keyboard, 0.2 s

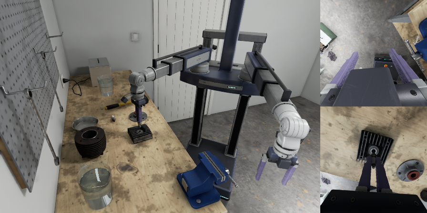R -111 595 881, 0 100 0, -59 0 81, 10. L 421 595 488, 0 100 0, -97 0 23, 80. Camera 1569, 0 50 87, 100 -1 0

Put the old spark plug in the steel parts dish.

R> a9 r1 w2 k1 e7 l1 x10
